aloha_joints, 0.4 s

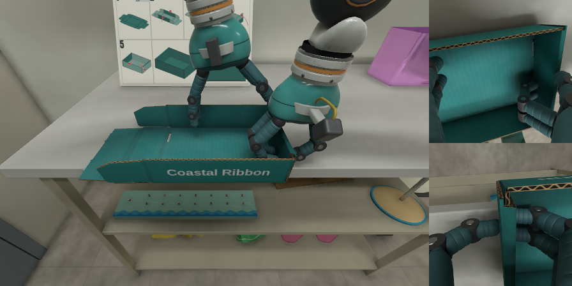R joints 90 50 -96 106 83 -61 -14, 418 -114 810, 1 7 -100, 0 100 7, 6, tips 0 -8 126, 12 14 129, -12 14 129. L joints 84 30 -71 82 -97 74 -32, 485 -32 864, 0 -23 -97, -16 -96 23, 126, tips 0 75 145, 12 -74 146, -12 -74 146. Torso joints 475. Base. Head 0 40. Camera 193 0 1037, 77 0 -64, 0 -100 0
[1.466, 0.525, -1.247, 1.437, -1.686, 1.289, -0.553, 1.00, 0.000, 0.075, 0.145, 0.012, -0.074, 0.146, -0.012, -0.074, 0.146, 1.569, 0.877, -1.682, 1.855, 1.450, -1.062, -0.242, 0.04, 0.000, -0.008, 0.126, 0.012, 0.014, 0.129, -0.012, 0.014, 0.129, 0.475, 0.000, 0.000, 0.000, 0.000, 0.696]

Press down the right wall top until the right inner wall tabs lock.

[1.452, 0.519, -1.265, 1.425, -1.705, 1.280, -0.557, 1.00, 0.000, 0.075, 0.145, 0.012, -0.074, 0.146, -0.012, -0.074, 0.146, 1.564, 0.877, -1.685, 1.854, 1.449, -1.060, -0.244, 0.00, 0.000, -0.006, 0.126, 0.012, 0.011, 0.128, -0.012, 0.011, 0.128, 0.474, 0.000, 0.000, 0.000, 0.001, 0.696]
